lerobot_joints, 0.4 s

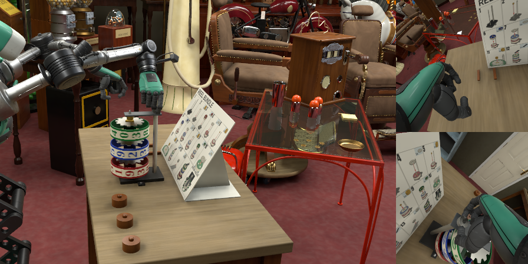R joints 129 2 -121 48 100 -111 119, 611 -122 237, -1 0 -100, 5 -100 0, 9, tips 15 30 107, 18 62 109, 6 45 63, -10 43 56, -22 41 51. L joints 123 50 -93 120 72 -90 98, 502 127 211, 8 -15 -99, -90 -43 0, 18, tips 17 -23 107, 17 -70 108, 6 -43 74, -10 -41 66, -21 -39 59. Torso joints 207. Base. Camera 308 -1595 736, 28 89 -35, 96 -28 5
{"right_j1.pos": 129.2, "right_j2.pos": 1.9, "right_j3.pos": -120.8, "right_j4.pos": 48.5, "right_j5.pos": 99.7, "right_j6.pos": -110.7, "right_j7.pos": 119.2, "right_grip.pos": 10, "right_thumb_x.pos": 15.4, "right_thumb_y.pos": 29.7, "right_thumb_z.pos": 106.9, "right_index_x.pos": 17.7, "right_index_y.pos": 62.3, "right_index_z.pos": 108.6, "right_middle_x.pos": 6.5, "right_middle_y.pos": 45.3, "right_middle_z.pos": 62.5, "right_ring_x.pos": -10.0, "right_ring_y.pos": 43.3, "right_ring_z.pos": 56.0, "right_little_x.pos": -22.1, "right_little_y.pos": 41.4, "right_little_z.pos": 50.8, "left_j1.pos": 122.5, "left_j2.pos": 49.8, "left_j3.pos": -93.0, "left_j4.pos": 120.3, "left_j5.pos": 71.9, "left_j6.pos": -90.0, "left_j7.pos": 98.0, "left_grip.pos": 19, "left_thumb_x.pos": 16.5, "left_thumb_y.pos": -23.4, "left_thumb_z.pos": 106.6, "left_index_x.pos": 16.8, "left_index_y.pos": -70.5, "left_index_z.pos": 107.7, "left_middle_x.pos": 6.5, "left_middle_y.pos": -43.1, "left_middle_z.pos": 73.7, "left_ring_x.pos": -9.8, "left_ring_y.pos": -40.7, "left_ring_z.pos": 66.4, "left_little_x.pos": -21.3, "left_little_y.pos": -39.1, "left_little_z.pos": 59.4, "t1.pos": 206.9, "forward.pos": 0.0, "left.pos": 0.0, "turn_left.pos": 0.0}

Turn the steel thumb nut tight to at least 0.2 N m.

{"right_j1.pos": 129.2, "right_j2.pos": 1.9, "right_j3.pos": -120.9, "right_j4.pos": 48.3, "right_j5.pos": 99.7, "right_j6.pos": -110.7, "right_j7.pos": 119.3, "right_grip.pos": 11, "right_thumb_x.pos": 15.4, "right_thumb_y.pos": 27.7, "right_thumb_z.pos": 107.0, "right_index_x.pos": 17.6, "right_index_y.pos": 63.5, "right_index_z.pos": 108.8, "right_middle_x.pos": 6.5, "right_middle_y.pos": 44.5, "right_middle_z.pos": 63.1, "right_ring_x.pos": -10.3, "right_ring_y.pos": 42.7, "right_ring_z.pos": 55.8, "right_little_x.pos": -21.6, "right_little_y.pos": 41.5, "right_little_z.pos": 51.1, "left_j1.pos": 122.5, "left_j2.pos": 49.8, "left_j3.pos": -93.0, "left_j4.pos": 120.3, "left_j5.pos": 71.9, "left_j6.pos": -90.0, "left_j7.pos": 98.0, "left_grip.pos": 20, "left_thumb_x.pos": 17.1, "left_thumb_y.pos": -22.6, "left_thumb_z.pos": 106.8, "left_index_x.pos": 16.8, "left_index_y.pos": -70.5, "left_index_z.pos": 107.7, "left_middle_x.pos": 6.5, "left_middle_y.pos": -43.1, "left_middle_z.pos": 73.8, "left_ring_x.pos": -9.9, "left_ring_y.pos": -40.7, "left_ring_z.pos": 66.5, "left_little_x.pos": -21.1, "left_little_y.pos": -39.2, "left_little_z.pos": 59.4, "t1.pos": 206.9, "forward.pos": 0.0, "left.pos": 0.0, "turn_left.pos": 0.0}
